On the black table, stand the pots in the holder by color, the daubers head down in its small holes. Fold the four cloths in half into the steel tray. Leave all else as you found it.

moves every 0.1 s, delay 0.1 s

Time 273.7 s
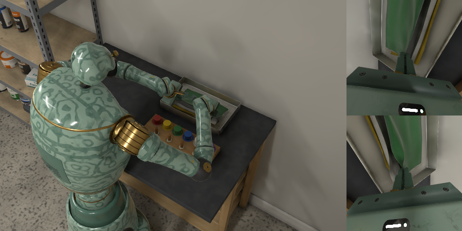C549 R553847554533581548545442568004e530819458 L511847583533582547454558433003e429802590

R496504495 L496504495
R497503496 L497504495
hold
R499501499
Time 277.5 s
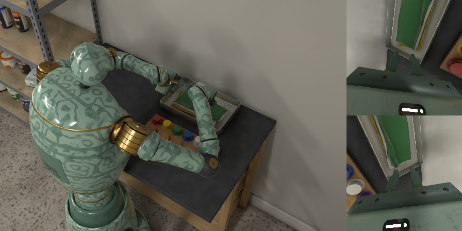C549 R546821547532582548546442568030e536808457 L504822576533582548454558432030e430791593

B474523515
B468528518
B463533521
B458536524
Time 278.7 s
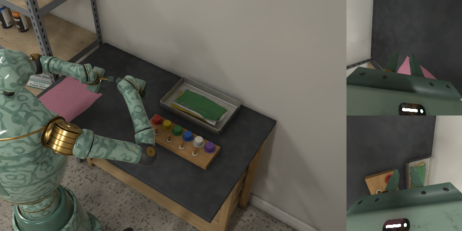C549 R467821560522582553531442575030e477808468 L420822580523582553468558425030e348791583

B470526517
B476521514
B483516510
B490509506
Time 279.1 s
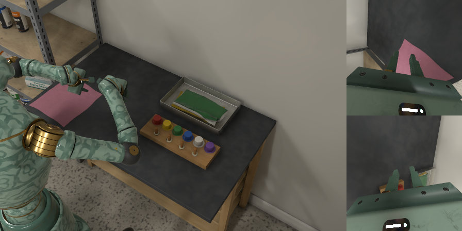C549 R448821560520582554528442577030e461808470 L400822578520582554472558423030e326791577

hold
hold
hold
hold
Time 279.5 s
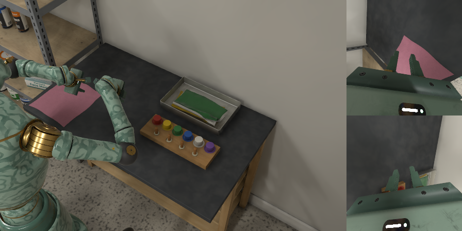C549 R446821560519582554527442577030e458808470 L398822578520582554472558423030e321791576

hold
hold
R493502501498501501503 L494502503498501501503
R484505503495502502506 L486505507495502502506
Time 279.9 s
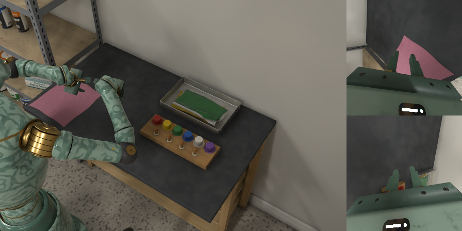C549 R446821560519582554527443577030e458808470 L397822578520582554472557423030e321791576

R475508505493504503500 L478508511493503503500
R470509506492504504505 L473510513492504504505
R464511507490505505500 L469511515490505506500
R460512507488506506504 L465513517488506506505
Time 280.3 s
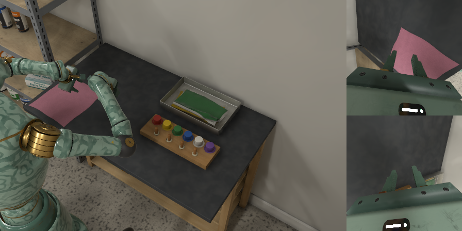C549 R435825563517588545534452581041e456808478 L388826583518588544465548419041e313793580

R458513508488506506500 L463513518488506506500
R458513508488506506505 L463513518488506506504e466510505
R458513507488506506500 L464513518488506506500
R459512507488506506505 L463513518488506507505
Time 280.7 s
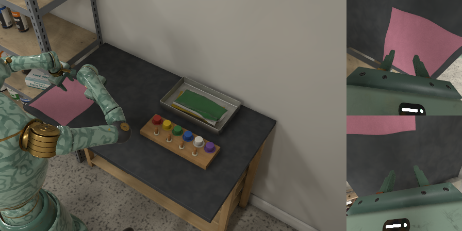C549 R418831567512595527545470584050e450805494 L373831590513596527454530416050e298796583

R458512508488506506500e476494532 L463513518488505507500
R458513508488506506505e473496530 L463513517488505506505
R459515507488506506500e472499527 L464515517488506506500
R463518506488506506500e471502523 L467518516489506506500
